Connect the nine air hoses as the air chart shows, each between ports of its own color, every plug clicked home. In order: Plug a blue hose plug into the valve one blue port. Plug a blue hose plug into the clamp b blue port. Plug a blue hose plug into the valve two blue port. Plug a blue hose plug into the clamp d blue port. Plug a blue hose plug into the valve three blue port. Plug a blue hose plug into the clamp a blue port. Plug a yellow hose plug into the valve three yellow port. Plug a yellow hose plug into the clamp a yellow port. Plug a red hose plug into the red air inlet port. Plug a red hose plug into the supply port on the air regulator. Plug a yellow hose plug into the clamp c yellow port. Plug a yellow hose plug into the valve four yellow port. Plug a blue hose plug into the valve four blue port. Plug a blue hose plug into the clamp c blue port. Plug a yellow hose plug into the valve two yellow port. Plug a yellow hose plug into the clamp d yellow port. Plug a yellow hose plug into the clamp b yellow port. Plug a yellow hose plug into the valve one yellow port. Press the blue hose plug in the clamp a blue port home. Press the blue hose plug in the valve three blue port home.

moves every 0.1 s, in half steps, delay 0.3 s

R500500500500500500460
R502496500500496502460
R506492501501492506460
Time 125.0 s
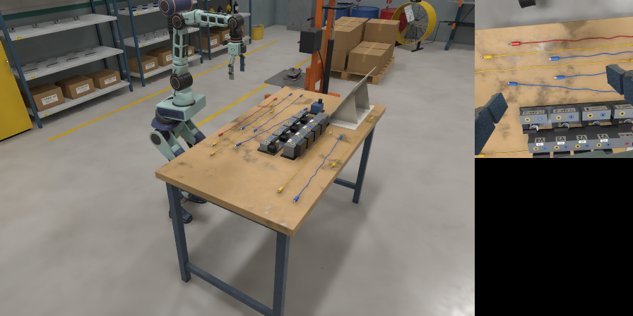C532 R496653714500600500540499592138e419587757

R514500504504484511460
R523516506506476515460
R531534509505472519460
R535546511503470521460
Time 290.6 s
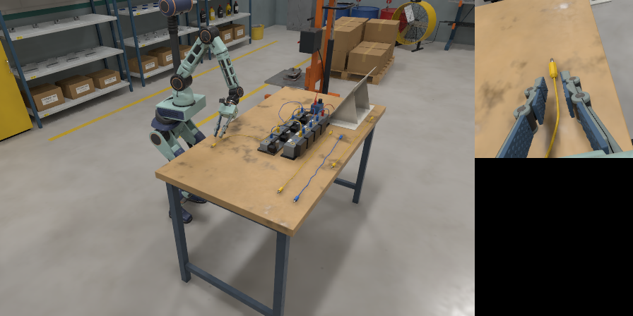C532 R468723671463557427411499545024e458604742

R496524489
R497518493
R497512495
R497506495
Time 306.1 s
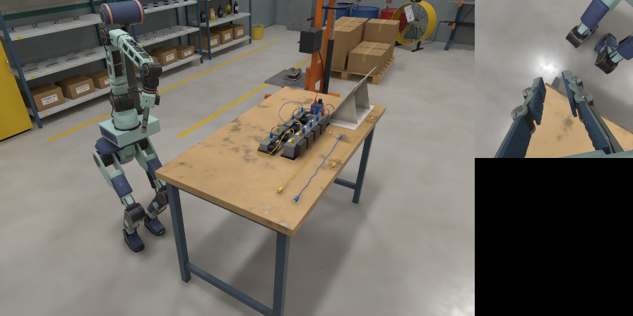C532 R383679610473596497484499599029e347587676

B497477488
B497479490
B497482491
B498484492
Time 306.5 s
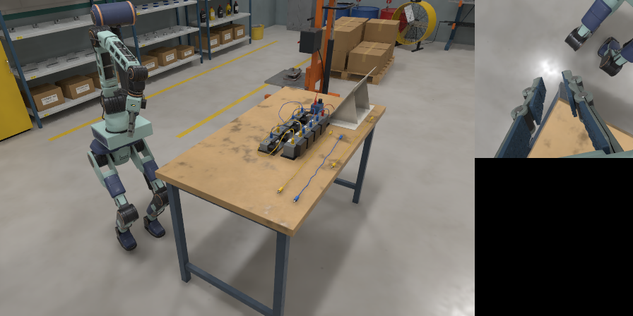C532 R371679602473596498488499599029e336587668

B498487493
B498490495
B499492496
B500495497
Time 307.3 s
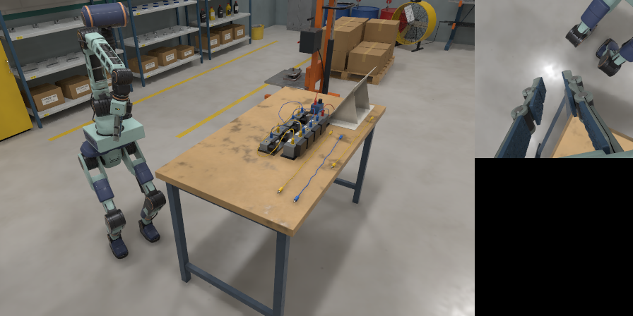C532 R359679594473596499492499600029e326587661

B521484476
B526479469
B531475462
B536471456
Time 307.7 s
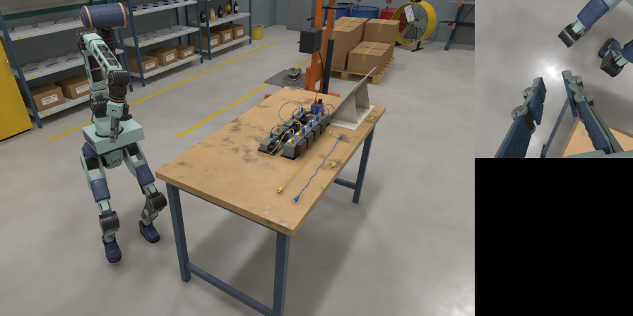C532 R356679587473596500495499600029e325587657

B540467451
B543464448
B545462445
B545462444
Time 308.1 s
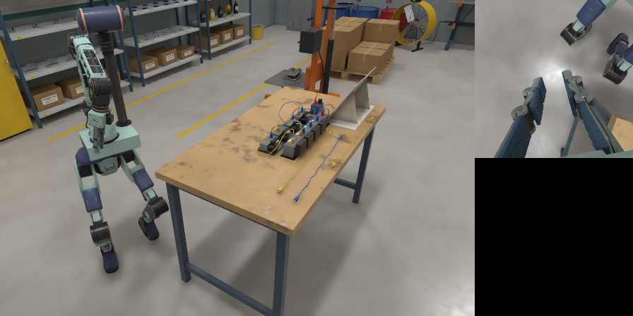C532 R345679564473596503508499600029e323587639

B546462443
B546463444
B545463445
B542465447
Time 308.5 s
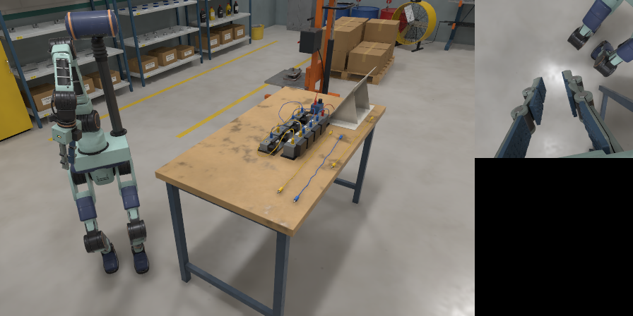C532 R324679534474596508525499597029e315587612

B539468452
B536470456
B532474462
B527479468
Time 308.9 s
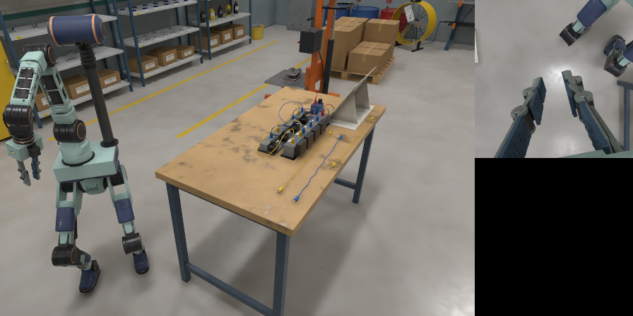C532 R299679509476596512541498591029e304587587

B520484475
B514489482
B508494490
B504499498
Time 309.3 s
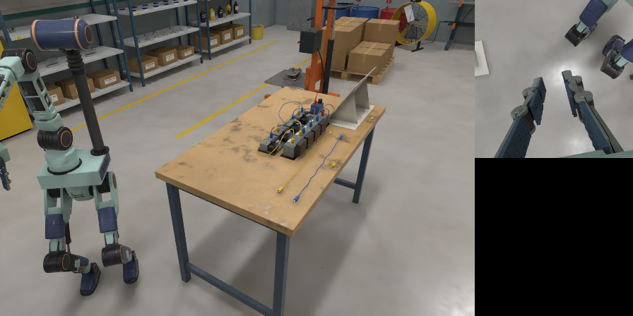C532 R280679495478596515550498586029e293587570

B505502504
B511505509
B519507514
B526509519
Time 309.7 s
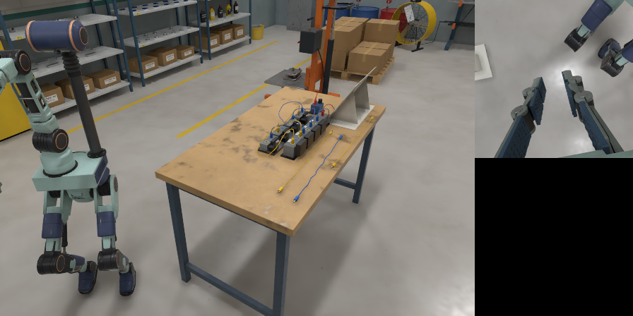C532 R276679492478596515552498585029e289587566

B531511524
B536513528
B541516532
B547518536
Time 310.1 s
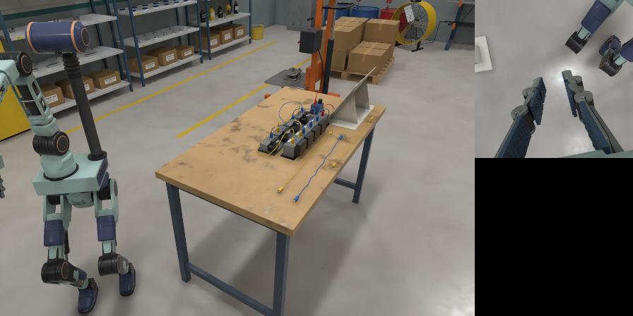C532 R285679483477596514548499588029e293587559

B550519538
B554521541
B557523545
B561525548
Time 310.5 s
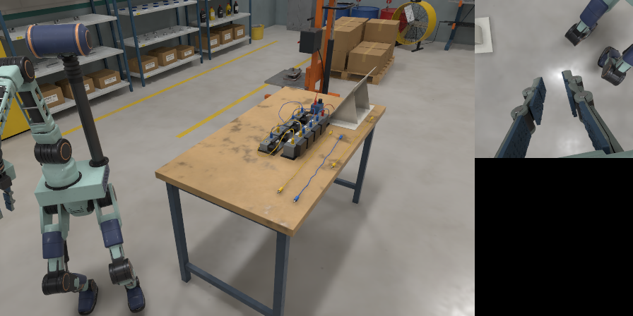C532 R305679464475596512539499592029e305587542

B562525548
B565526550
B566527551
B565527552
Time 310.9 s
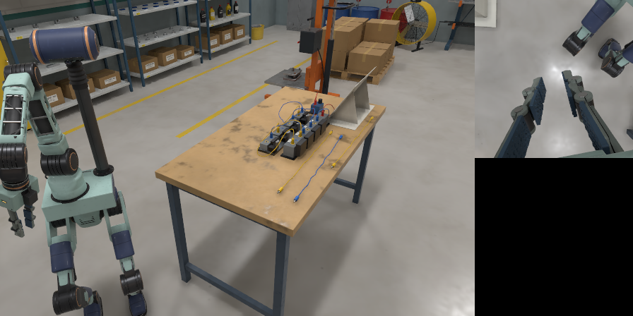C532 R334679443474596508526499597029e323587520

B566527553
B566527551
B564526549
B561525548
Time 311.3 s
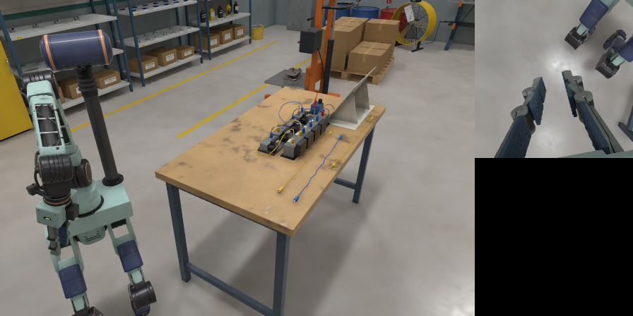C532 R371679424473596504510499600029e347587498

B559524547
B556522544
B553520541
B549519538
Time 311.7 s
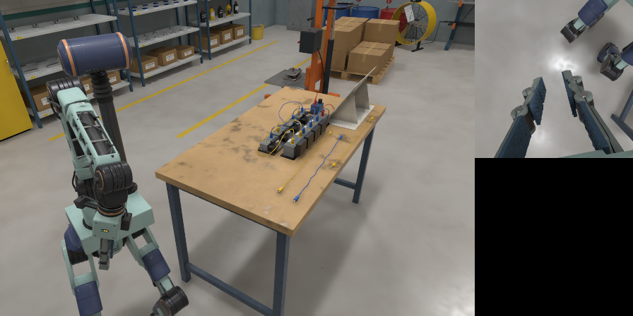C532 R409679412473596500495499600029e375587481

B544517534
B539515530
B533513526
B528511522
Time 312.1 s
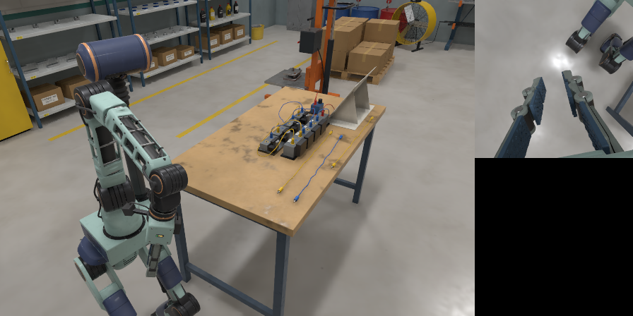C532 R441679406473596497482499598029e399587470

R500500500 B522508516
B516505512
B509503507
hold
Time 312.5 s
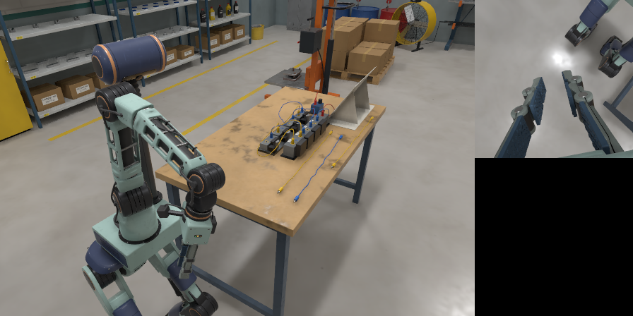C532 R461679405473596494475499597029e415587465

B504498504
B510496509
B517494515
B524492521
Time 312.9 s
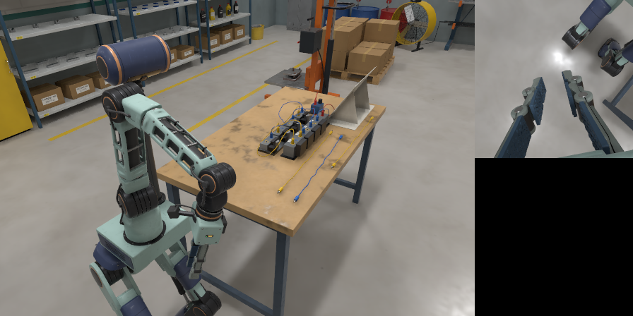C532 R465679404473596494473499596029e420587464

B530490527
B535488531
B541486536
B546485541
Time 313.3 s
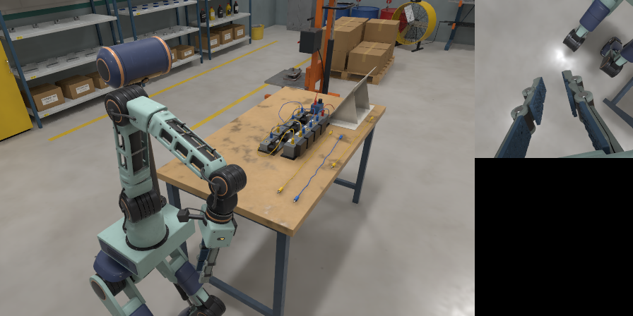C532 R474679400474596492468499595029e424587458

B550484545
B554483548
B557482551
B562481556
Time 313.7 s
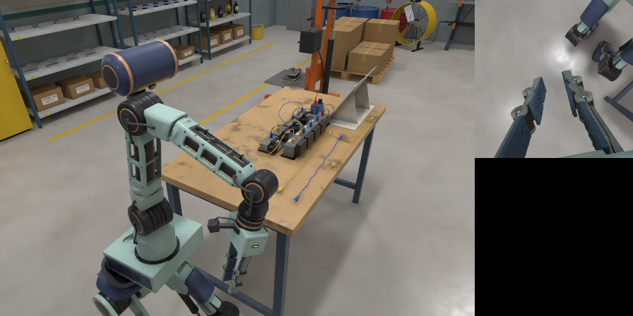C532 R493679392475596489457499590029e437587445

B564480557
B566479559
B567479559
B567480560
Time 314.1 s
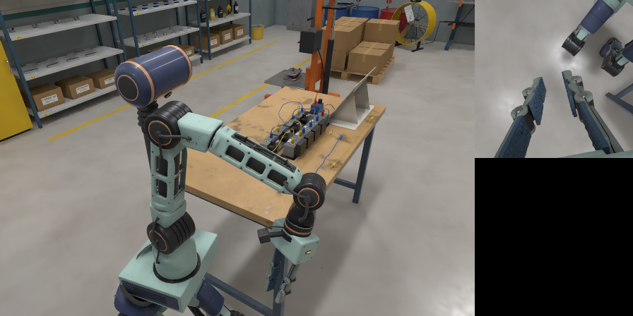C532 R522679385477596486443499582029e457587429

B569479561
B567479560
B567479560
B564480558
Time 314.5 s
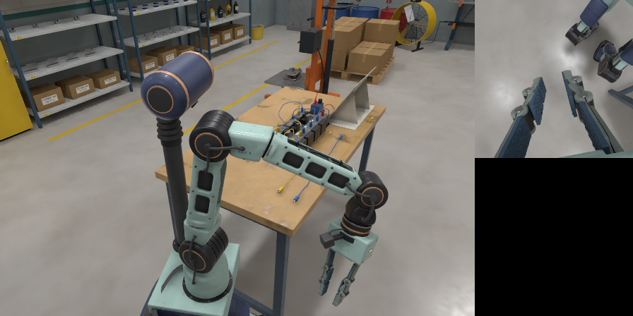C532 R556679383480596482429499570029e483587414

B561481555
B560482553
B556483550
B552483546
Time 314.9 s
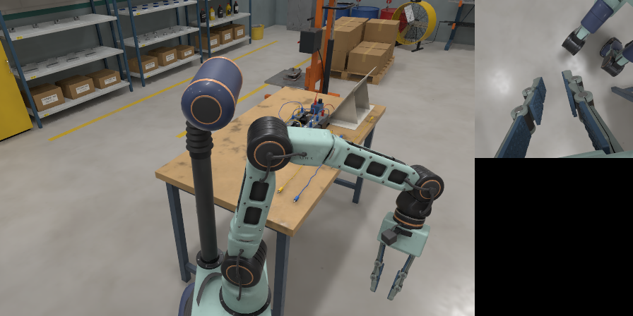C532 R588679387484596478417499556029e512587404

B546484541
B541486537
B537488534
B531490528
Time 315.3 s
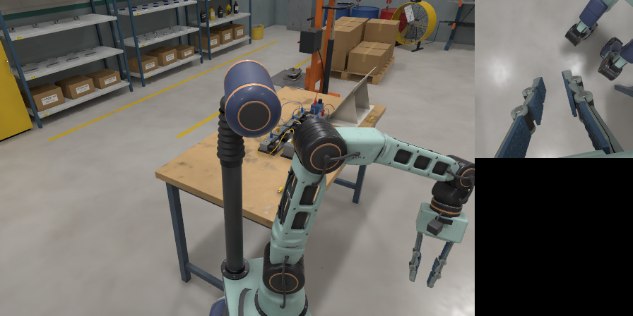C532 R614679395487596476410499544029e537587401

B525491523
B518493517
B512496510
B506498505
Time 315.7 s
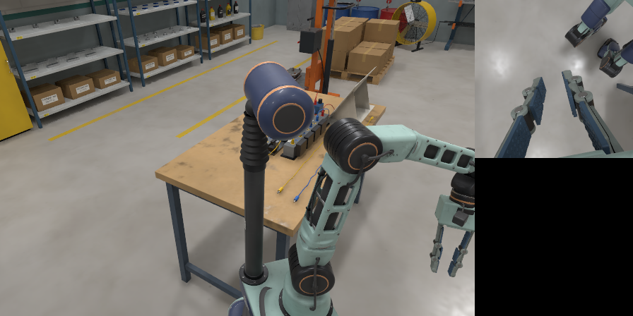C532 R630679402489596475406499535029e554587400

B503499504
B507499507
B515497514
B524496521
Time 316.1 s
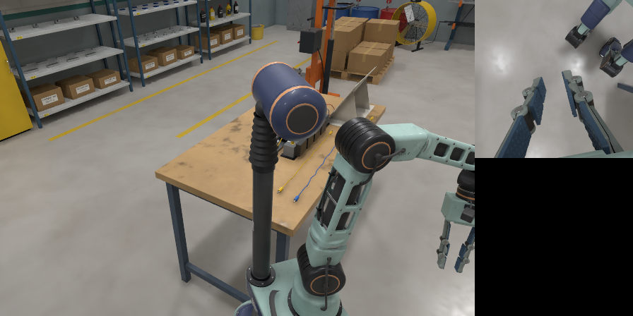C532 R635679404490596475405499532029e560587400

B531495528
B537494534
B543493540
B548493545
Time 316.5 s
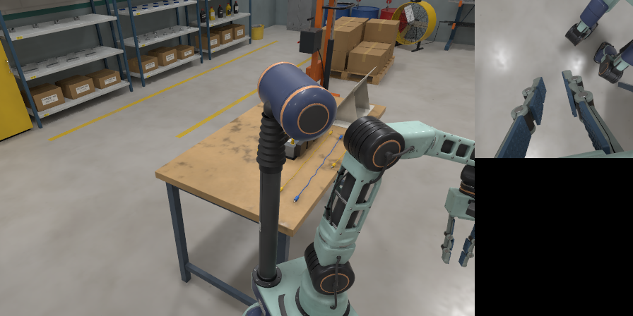C532 R642679410492596474404499527029e566587402

B553492551
B558492555
B562491558
B566491561
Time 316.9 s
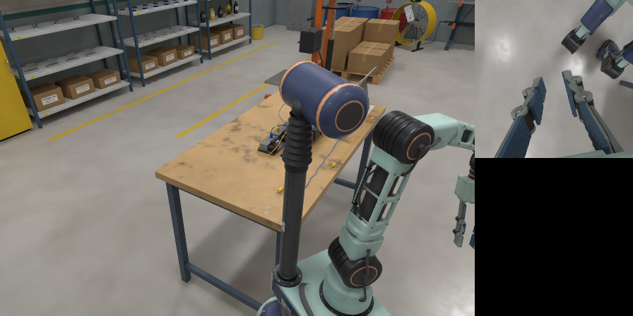C532 R659679426495596473401499515029e583587408

B568491563
B569491564
B569491565
B570491566
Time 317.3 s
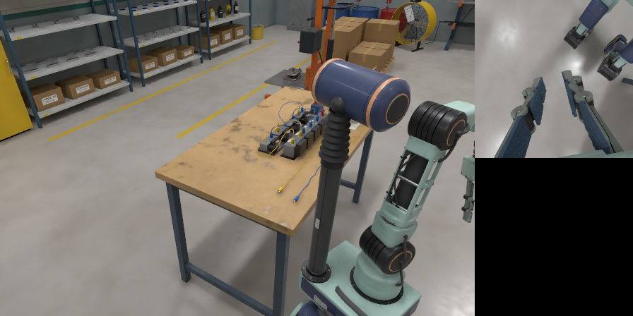C532 R679679453500596473400499496029e607587421

B570491565
B568491563
B565492561
B562492558
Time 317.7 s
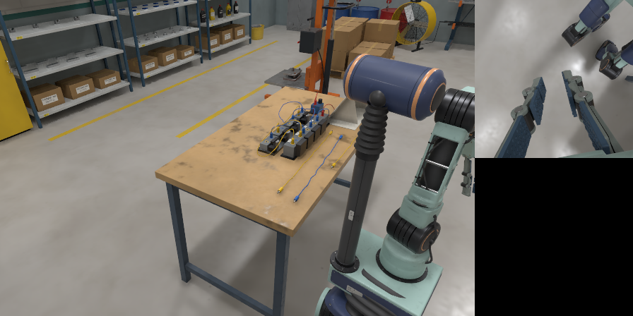C532 R695679486505596473403499476029e631587440

B558492554
B553492550
B549493547
B543493541
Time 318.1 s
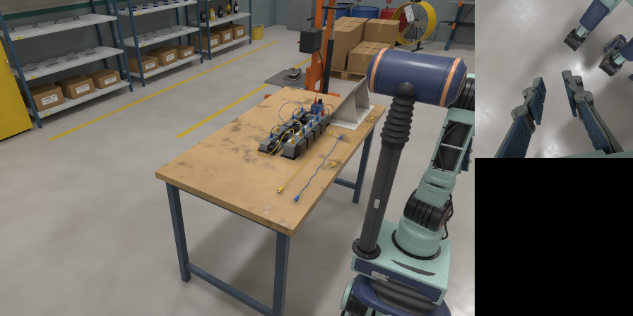C532 R704679519510596475409499459029e650587463

B538494535
B531495529
B523496522
B517497516
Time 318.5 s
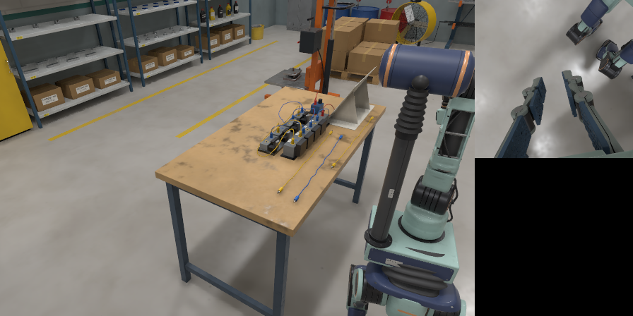C532 R706679544513596476415499447029e661587481

B510498509
hold
hold
B500500500
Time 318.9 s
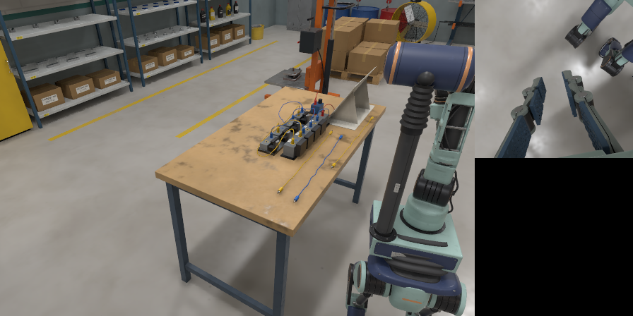C532 R707679555515596477419499442029e666587492

B504498504
B509495512
B517491521
B524487530
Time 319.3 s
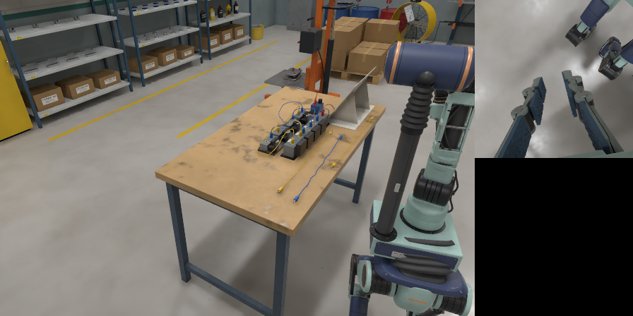C532 R706679556515596477419499441029e666587492

B531483539
B537479547
B542477554
B548475561
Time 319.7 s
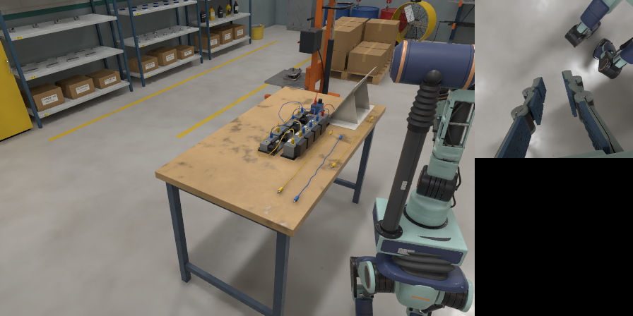C532 R707679565517596479424499436029e670587498

B553473567
B557471572
B558470574
B562469578
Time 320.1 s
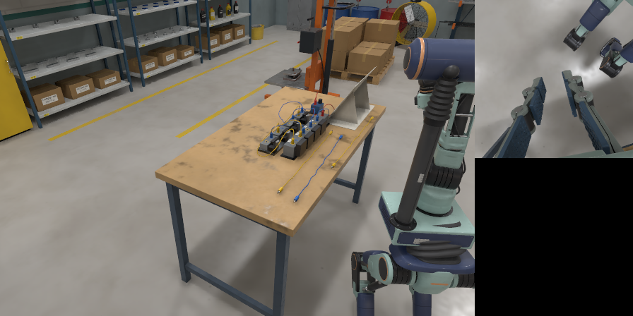C532 R706679588520596482436499423029e681587514

B562469578
B562469579
B560470575
B559471574
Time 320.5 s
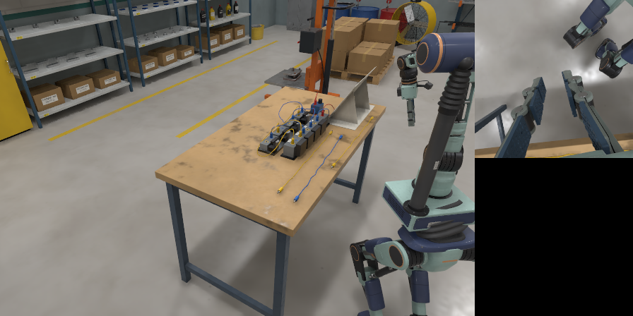C532 R699679618524596487455499411029e691587540

B556472571
B553473568
B548474561
B542477553
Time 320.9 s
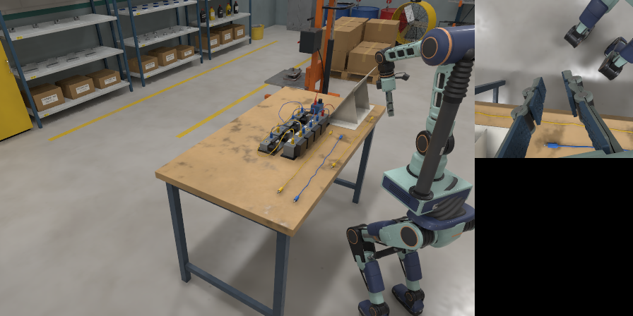C532 R684679645526596492477499403029e695587568

B537480548
B531484540
B524487532
B517490522
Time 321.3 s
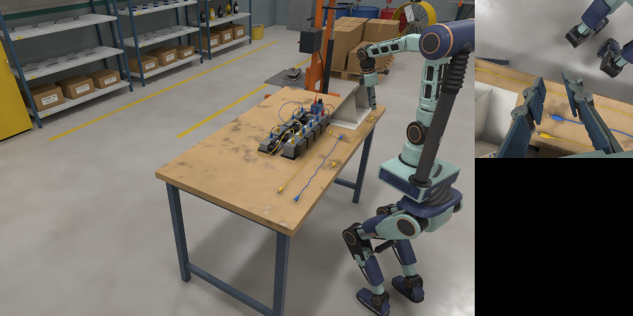C532 R669679664527596497495499400029e693587591

B509494512
hold
hold
hold
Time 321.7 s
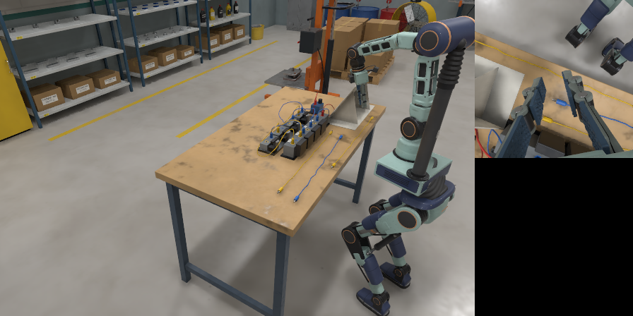C532 R660679672527596500504499400029e690587603

hold
R498494500501496496500
R494488497503490490500
R483492491504482484500
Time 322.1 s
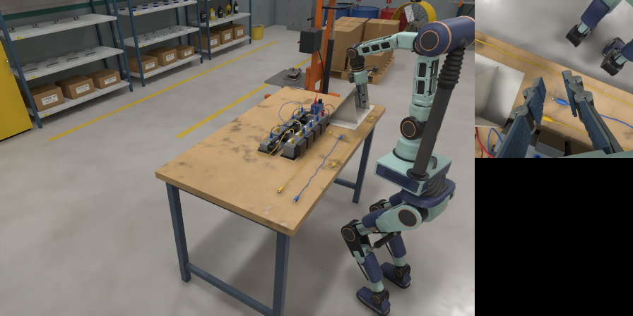C532 R660679672527596500504499400029e690587603

R474504484505476481500
R469522481506474477500
R465536478506472477500
R463542478506472477500
